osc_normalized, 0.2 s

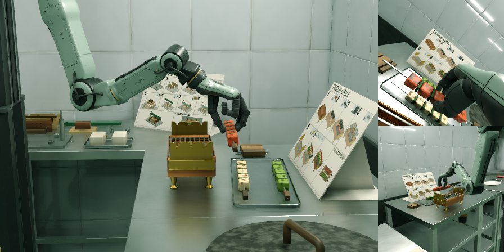R 628 -223 167, 18 -2 -98, 98 -7 18, 25, tips 19 34 149, 30 79 150, 8 79 150, -13 52 68. Base. Camera 422 -1759 529, 5 97 -23, 100 -6 -1

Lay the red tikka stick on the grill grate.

[-0.237, 0.090, 0.076, 0.000, -0.092, 0.034, 0.82, 0.000, 0.000, 0.000, 0.000, 0.000, 0.000, 0.000, 0.000, 0.000, 0.000, 0.000, 0.000, 0.000, 0.000, 0.000]
